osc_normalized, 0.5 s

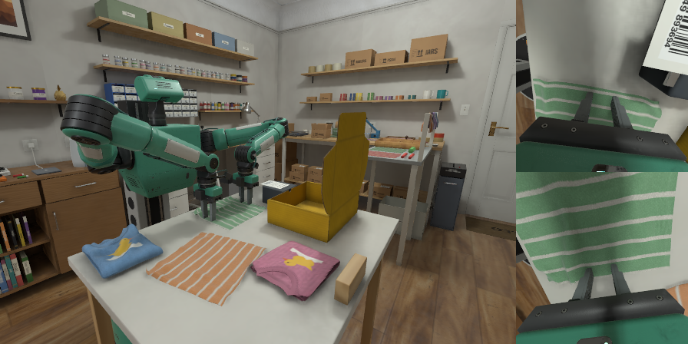R 423 -41 13, 1 0 -100, 100 1 1, 33. L 425 167 13, 0 0 -100, 100 0 0, 34. Base. Camera 1094 -590 401, -60 76 -25, 78 62 0

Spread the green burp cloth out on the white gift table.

[-0.002, 0.000, 0.000, 0.000, -0.010, 0.000, 0.50, -0.002, 0.002, 0.000, 0.002, 0.009, 0.001, 0.51, 0.000, 0.000, 0.000]
